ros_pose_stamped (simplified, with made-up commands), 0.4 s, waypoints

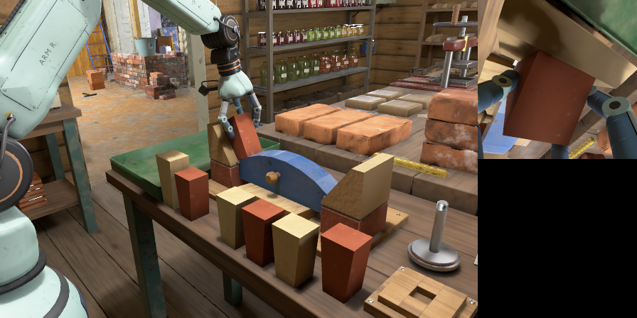R 589 13 166, 20 -11 -97, 97 -10 21, 48, tips 0 -52 147, 15 15 149, -17 14 150. Base. Camera -146 -616 454, 69 62 -37, 65 -76 -4
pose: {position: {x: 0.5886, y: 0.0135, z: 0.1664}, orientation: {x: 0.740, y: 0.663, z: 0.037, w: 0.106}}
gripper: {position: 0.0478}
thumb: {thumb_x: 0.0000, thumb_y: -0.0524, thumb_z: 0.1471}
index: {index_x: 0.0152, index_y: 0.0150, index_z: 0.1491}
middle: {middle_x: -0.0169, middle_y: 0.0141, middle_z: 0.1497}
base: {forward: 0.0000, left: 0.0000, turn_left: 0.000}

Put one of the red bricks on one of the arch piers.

pose: {position: {x: 0.5887, y: 0.0138, z: 0.1665}, orientation: {x: 0.740, y: 0.663, z: 0.036, w: 0.105}}
gripper: {position: 0.0821}
thumb: {thumb_x: 0.0000, thumb_y: -0.0755, thumb_z: 0.1454}
index: {index_x: 0.0283, index_y: 0.0217, index_z: 0.1477}
middle: {middle_x: -0.0326, middle_y: 0.0220, middle_z: 0.1482}
